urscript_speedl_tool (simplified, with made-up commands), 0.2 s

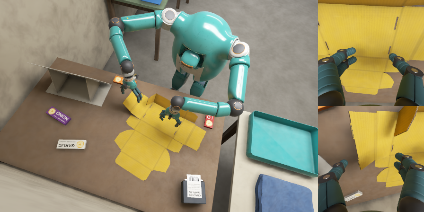R -125 1020 616, 3 98 -19, 86 -12 -49, 111, tips 0 -65 146, 12 63 147, -12 63 147. L 120 1061 463, -8 100 -2, 86 6 -51, 77, tips 0 52 146, 12 -42 145, -12 -42 144. Base. Camera 1146, 5 88 47, 100 -5 0

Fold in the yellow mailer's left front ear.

right: speedl(in_tool([-0.033, 0.195, 0.028, 0.16, 0.13, 0.03]), a=5)
right: rq_move(26)
right: set_thumb([0.000, 0.000, 0.000])
right: set_index([0.000, 0.000, 0.000])
right: set_middle([0.000, 0.000, 0.000])
left: speedl(in_tool([0.077, 0.126, -0.111, 0.47, -0.17, 0.02]), a=5)
left: rq_move(135)
left: set_thumb([0.000, -0.033, -0.015])
left: set_index([0.000, 0.032, -0.042])
left: set_middle([0.000, 0.028, -0.036])
set_base([0.000, 0.000, 0.00])
